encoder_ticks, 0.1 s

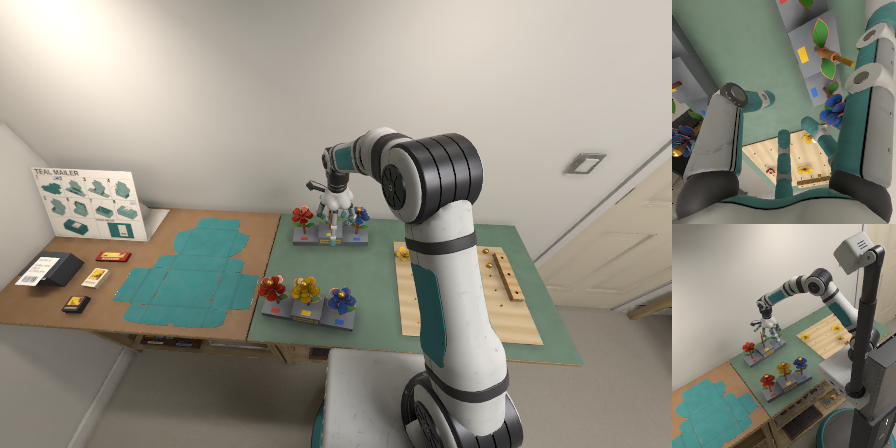R joints -23 35 91 0 54 98, 603 228 228, 0 0 -100, 25 -97 0, 47, tips 0 -31 146, 109 -35 133, 18 26 147, -19 26 147, -110 -36 132. Torso joints 802. Base. Camera 20 194 894, 64 4 -76, 7 -100 0
1792,2447,3081,2051,2660,3159,47,0,-31,146,109,-35,133,18,26,147,-19,26,147,-110,-36,132,802,0,0,2048

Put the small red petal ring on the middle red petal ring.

1831,2391,3186,2048,2612,3082,47,0,-31,147,113,-36,129,18,26,147,-18,25,146,-113,-36,129,802,0,0,2048
